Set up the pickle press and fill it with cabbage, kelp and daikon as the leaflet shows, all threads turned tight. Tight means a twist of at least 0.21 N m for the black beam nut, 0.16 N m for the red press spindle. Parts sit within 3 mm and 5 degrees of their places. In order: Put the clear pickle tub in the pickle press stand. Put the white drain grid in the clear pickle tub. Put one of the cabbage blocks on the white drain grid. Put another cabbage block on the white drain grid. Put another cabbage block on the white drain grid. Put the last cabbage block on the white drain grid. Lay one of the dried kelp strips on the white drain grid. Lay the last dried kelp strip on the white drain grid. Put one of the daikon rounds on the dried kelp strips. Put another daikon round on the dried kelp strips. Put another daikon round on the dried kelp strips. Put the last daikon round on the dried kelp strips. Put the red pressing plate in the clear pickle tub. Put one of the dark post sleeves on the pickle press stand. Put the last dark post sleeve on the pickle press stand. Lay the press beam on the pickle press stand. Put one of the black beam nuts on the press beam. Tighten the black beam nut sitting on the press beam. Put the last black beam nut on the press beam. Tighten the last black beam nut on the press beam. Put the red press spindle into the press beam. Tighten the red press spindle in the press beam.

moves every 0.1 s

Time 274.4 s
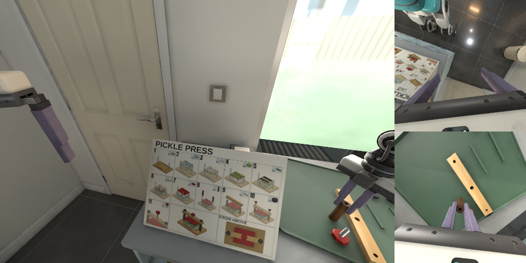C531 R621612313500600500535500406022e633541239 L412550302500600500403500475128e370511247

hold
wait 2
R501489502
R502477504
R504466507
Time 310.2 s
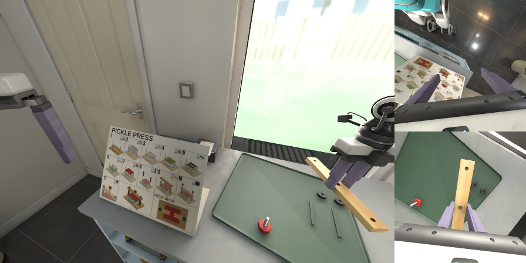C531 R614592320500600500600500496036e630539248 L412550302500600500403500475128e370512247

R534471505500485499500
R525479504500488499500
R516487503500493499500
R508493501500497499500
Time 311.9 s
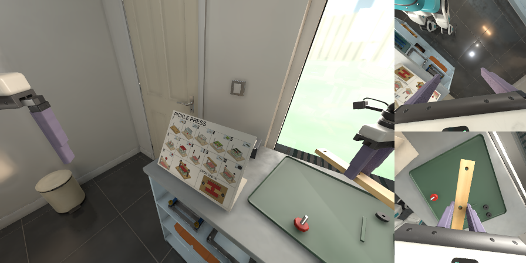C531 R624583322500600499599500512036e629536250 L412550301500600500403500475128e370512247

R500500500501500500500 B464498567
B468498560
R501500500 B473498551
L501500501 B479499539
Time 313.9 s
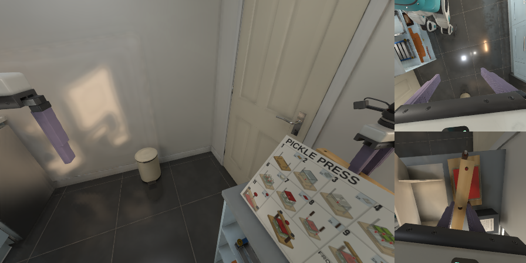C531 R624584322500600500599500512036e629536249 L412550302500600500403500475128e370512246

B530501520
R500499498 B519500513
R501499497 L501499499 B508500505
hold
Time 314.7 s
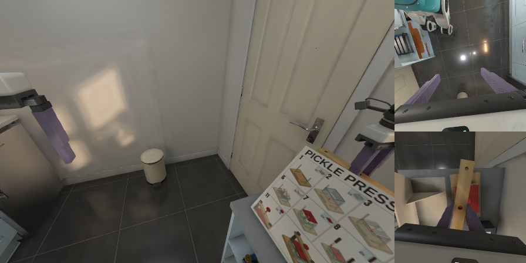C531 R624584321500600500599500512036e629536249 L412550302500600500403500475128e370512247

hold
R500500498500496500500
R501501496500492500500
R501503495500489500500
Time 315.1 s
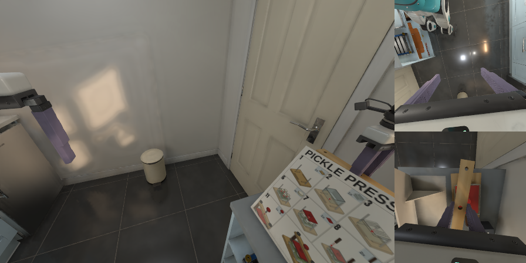C531 R624584321500600500598500518036e629536248 L412550302500600500403500475128e370512247

R501503494500488500500
R501502495500490500500
R501501497500493500500
R501501498500496500500
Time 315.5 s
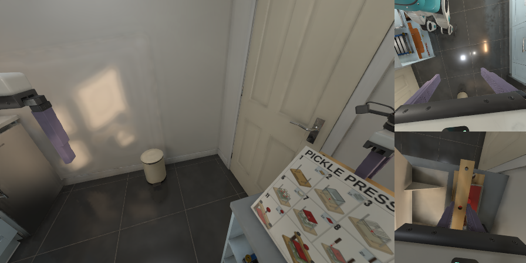C531 R625585319500600500594500533036e630537246 L412550302500600500403500475128e370512247

R500500499
hold
hold
hold
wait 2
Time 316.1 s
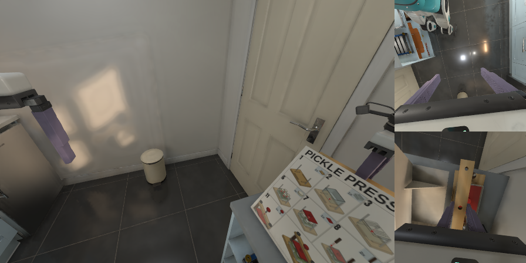C531 R625585318500600500594500534036e630537246 L412550302500600500403500475128e370512247

R510505502
R520511505
R521515505
R515515504
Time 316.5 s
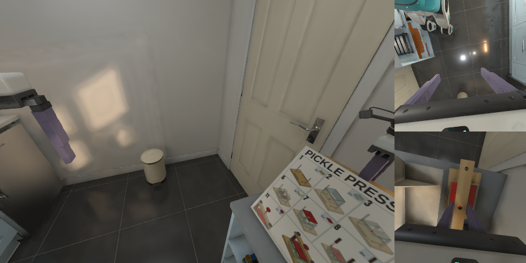C531 R632590320500600500594500534036e630538246 L412550302500600500403500475128e370512247

R508513502
R503511501
R501510499
R500509499
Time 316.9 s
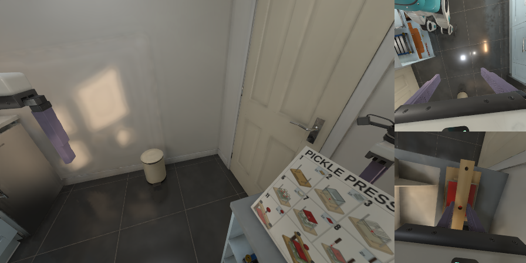C531 R633595320500600500594500534036e630539246 L412550302500600500403500475128e370512247

R499511500
R499513500500500501500
R500513500
R500510500
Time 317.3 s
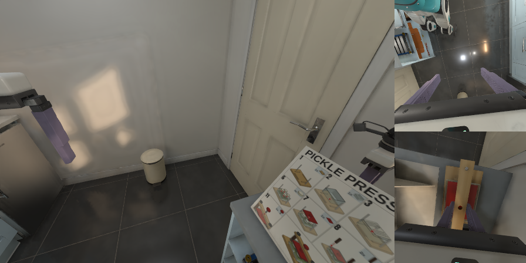C531 R633601320499600500594500534036e631541245 L412550302500600500403500475128e370512247

R500506500
hold
hold
hold
R500501500501500500512
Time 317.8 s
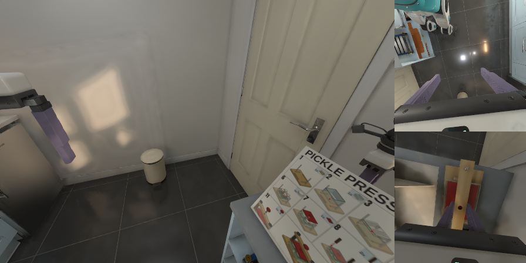C531 R633601320500600500594500534036e631541246 L412550302500600500403500475128e370512247

hold
hold
R500500500
hold
hold
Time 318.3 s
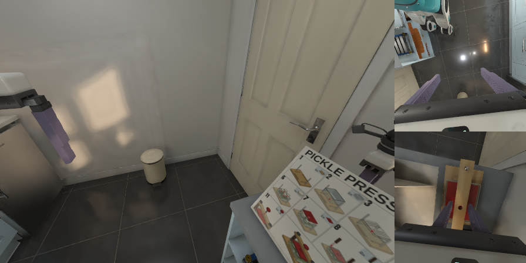C531 R633602320500600501594500534048e631541245 L412550302500600500403500475128e370512247

hold
R500488500
R501478500
R506475497500497500500
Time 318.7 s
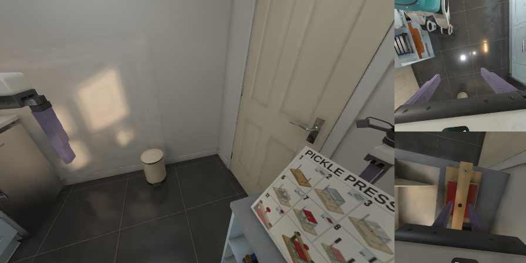C531 R633595320500600501594500535048e631540245 L412550302500600500403500475128e370512247

R512479493499495500495
R517489491499494500500
R518497491500495500500
R512501494
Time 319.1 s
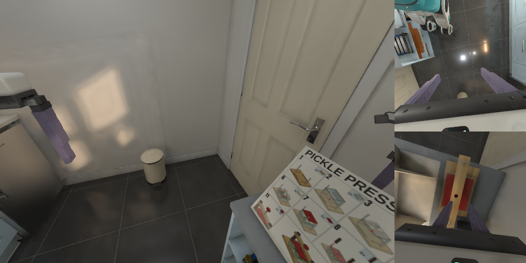C531 R640591316499600501591500542043e631539243 L412550302500600500403500475128e370512247

R504501498500499499500
hold
hold
hold
hold
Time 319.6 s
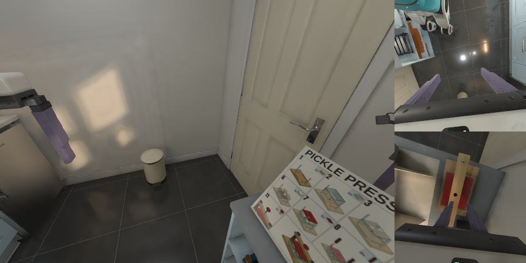C531 R641591316500600501591500542043e632539243 L412550302500600500403500475128e370512247

B500500497
B500500489
B500500478
R501500499 B500500467
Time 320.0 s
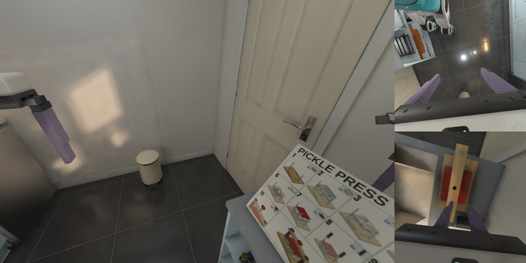C531 R641591316500600500591500542043e631539245 L412550302500600500403500475128e369512245

L501500501 B500500456
B500500447
R501500500 L501500500 B500500439
R501500499 L501500500 B500500432
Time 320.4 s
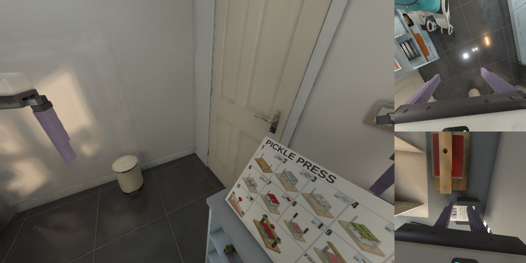C531 R641591316500600501591500542043e631539246 L413550302500600500403500475128e369512244

B500500427
B500500425
B500500424
B500500424
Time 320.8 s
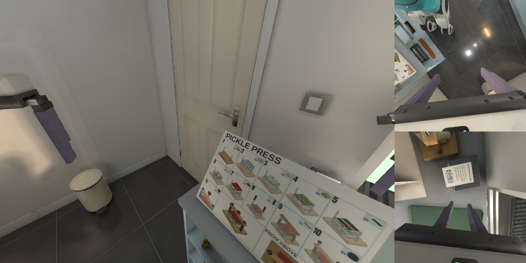C531 R641591316500600501591500542043e631539246 L413550302500600500403500475128e369512243

B500500426
B500500431
B500500437
B500500444
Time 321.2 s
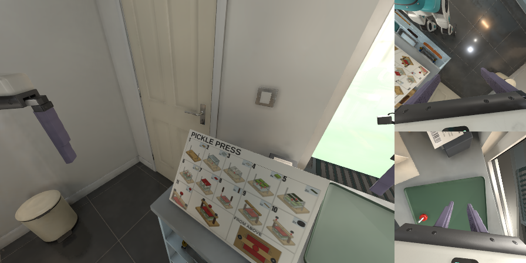C531 R641591316500600501591500542043e631539245 L413550302500600500403500475128e369512245

B500500452
B500500462
R499500501 B500500474
L499500499 B500500485
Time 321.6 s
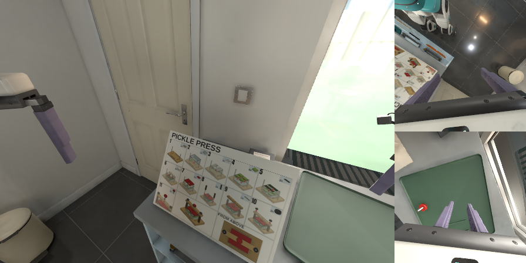C531 R641591316500600501591500542043e631539243 L413550302500600500403500475128e370512247

R498500502 L498500499
R499500501
hold
hold
hold
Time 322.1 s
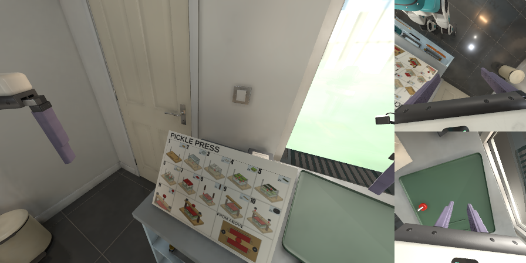C531 R640591316500600501591500542043e632539243 L412550302500600500403500475128e370512247

R509507495500499500500
R520514490500497500500
R529521484500496500500
R535525482500496500500
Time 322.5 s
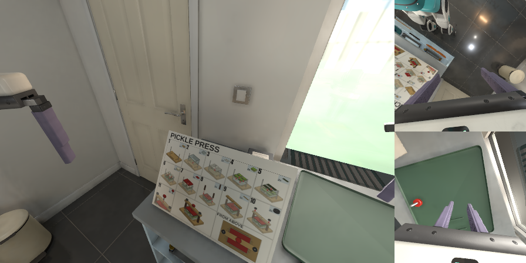C531 R648597312500600500589500546043e633540239 L412550302500600500403500475128e370512247

R537527480500495500500
R537527480500495500500
R538527480500495500500
R538527480500495499500
